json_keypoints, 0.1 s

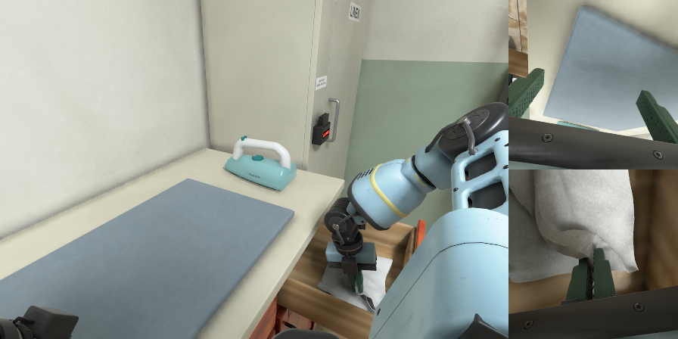R 204 -650 761, -29 -5 -96, -95 -12 30, 4. L 435 -152 982, 13 -55 -83, 98 22 1, 110. Head -59 25. Camera 169 -79 1323, 47 -78 -42, -86 -52 0
{"right": {"points": [239.2, -644.3, 875.3, 215.6, -648.7, 757.1, 192.8, -651.6, 764.2]}, "left": {"points": [420.1, -86.3, 1080.8, 498.6, -138.3, 982.0, 371.8, -166.2, 981.3]}, "head": [-1.029, 0.431]}

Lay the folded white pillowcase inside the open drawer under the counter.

{"right": {"points": [234.3, -645.0, 871.2, 217.0, -648.9, 752.1, 197.8, -652.0, 756.7]}, "left": {"points": [420.1, -86.4, 1080.8, 498.7, -138.3, 982.0, 371.7, -166.3, 981.3]}}
